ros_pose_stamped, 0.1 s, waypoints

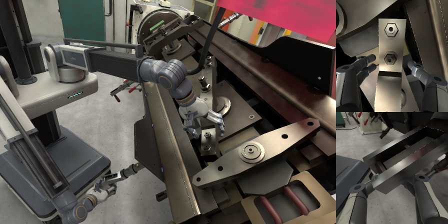R 504 14 424, -21 88 -43, 96 28 10, 13, tips 0 -18 145, 12 9 145, -12 16 147. L 839 151 880, 55 33 -77, -77 -18 -62, 70, tips 0 44 146, 12 -43 146, -12 -43 146. Camera 921 -345 1273, -36 73 -58, 83 53 16
right_pose: {position: {x: 0.5041, y: 0.0141, z: 0.4238}, orientation: {x: -0.488, y: -0.692, z: -0.351, w: 0.400}}
right_gripper: {position: 0.0128}
right_thumb: {thumb_x: 0.0000, thumb_y: -0.0176, thumb_z: 0.1449}
right_index: {index_x: 0.0115, index_y: 0.0088, index_z: 0.1451}
right_middle: {middle_x: -0.0115, middle_y: 0.0157, middle_z: 0.1465}
left_pose: {position: {x: 0.8394, y: 0.1514, z: 0.8799}, orientation: {x: -0.757, y: 0.559, z: -0.130, w: 0.313}}
left_gripper: {position: 0.0699}
left_thumb: {thumb_x: 0.0000, thumb_y: 0.0441, thumb_z: 0.1457}
left_index: {index_x: 0.0115, index_y: -0.0429, index_z: 0.1465}
left_middle: {middle_x: -0.0115, middle_y: -0.0429, middle_z: 0.1465}

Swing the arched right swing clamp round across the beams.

right_pose: {position: {x: 0.5184, y: 0.0240, z: 0.4136}, orientation: {x: -0.400, y: -0.735, z: -0.420, w: 0.353}}
right_gripper: {position: 0.0002}
right_thumb: {thumb_x: 0.0000, thumb_y: -0.0014, thumb_z: 0.1380}
right_index: {index_x: 0.0115, index_y: 0.0026, index_z: 0.1425}
right_middle: {middle_x: -0.0115, middle_y: 0.0008, middle_z: 0.1406}
left_pose: {position: {x: 0.8445, y: 0.1550, z: 0.8723}, orientation: {x: -0.758, y: 0.558, z: -0.134, w: 0.311}}
left_gripper: {position: 0.0422}
left_thumb: {thumb_x: 0.0000, thumb_y: 0.0295, thumb_z: 0.1458}
left_index: {index_x: 0.0115, index_y: -0.0274, index_z: 0.1465}
left_middle: {middle_x: -0.0115, middle_y: -0.0274, middle_z: 0.1465}
